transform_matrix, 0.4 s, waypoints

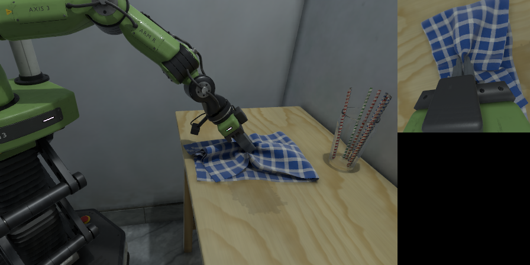R 537 414 783, 51 39 -76, 62 -79 1, 7. Camera 752 -149 1171, -49 71 -51, 81 58 3
matrix: 0.596 0.616 0.515 0.537 0.474 -0.788 0.394 0.414 0.648 0.009 -0.761 0.783; gripper: 0.007

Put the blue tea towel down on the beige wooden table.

matrix: 0.604 0.613 0.509 0.484 0.472 -0.790 0.392 0.479 0.642 0.003 -0.766 0.780; gripper: 0.006
